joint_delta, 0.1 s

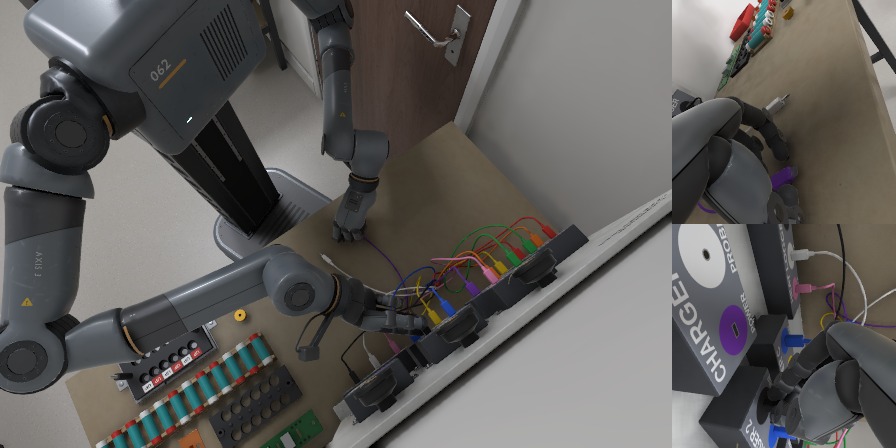R joints 36 68 -58 124 23 -44 -120, 619 -139 239, 92 40 -3, -4 2 -100, 2, tips 14 37 123, 24 55 126, 6 55 125, -14 43 56. L joints 3 32 -48 117 37 -53 -38, 394 1 2, 20 -6 -98, -9 99 -8, 13, tips 19 -26 108, 26 -66 109, 6 -44 74, -13 -40 67. Torso joints 739. Base. Camera 586 -229 911, -25 23 -94, 82 57 -8

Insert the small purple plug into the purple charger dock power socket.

R496500500504493500502498t511547469i498470484m500473483r500500500 L499500500495504505495501t500500502i500500500m500500500r500500500 B500500500
